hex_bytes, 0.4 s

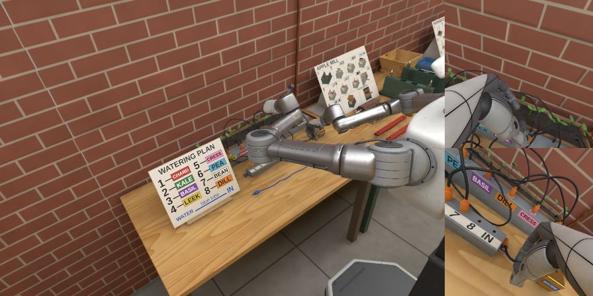R 388 962 1288, -1 100 0, -55 -1 83, 0, tips 18 43 123, 19 58 124, 7 48 68, -11 46 60. L 185 746 1283, 33 69 65, 91 -6 -41, 11, tips 17 -31 122, 18 -71 124, 7 -47 80, -11 -44 71. Base. Camera 1003, -7 60 80, 99 12 0

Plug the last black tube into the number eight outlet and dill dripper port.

7B27365ED800800800FFC800800800800800800800800800800800800800800800800800800E53800800800800800800800800800800800800800800800
